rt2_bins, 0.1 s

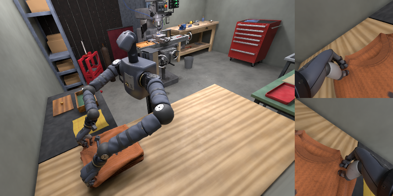R 584 123 860, 5 11 -99, 98 -19 3, 11, tips 15 24 125, 21 48 125, 4 52 125, -13 51 122, -28 53 109. L 625 333 863, 1 -12 -99, -98 20 -3, 9, tips 15 -32 125, 21 -54 126, 4 -56 126, -12 -51 122, -28 -56 109. Base. Camera 559 807 1576, -48 -65 -59, -76 65 -10

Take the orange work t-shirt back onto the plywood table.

0 128 128 128 128 128 128 239 128 128 128 128 128 128 128 126 128 128 128 128 128 128 128 128 127 128 128 128 128 255 128 126 128 128 129 127 128 129 128 128 128 128 128 129 128 128 128 128
